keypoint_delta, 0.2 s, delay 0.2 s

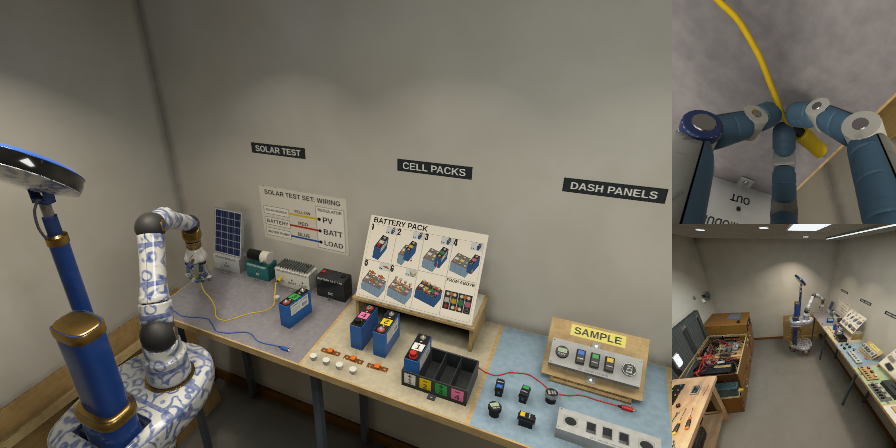R -617 1030 1658, -2 100 -1, -88 -1 47, 5, tips 0 -11 145, 9 5 144, -8 5 144. Base. Camera 1114, -2 44 90, 100 6 0

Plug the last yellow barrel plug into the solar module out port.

R502487524487501500503500506t500505497i494497497m506497497 B500500500
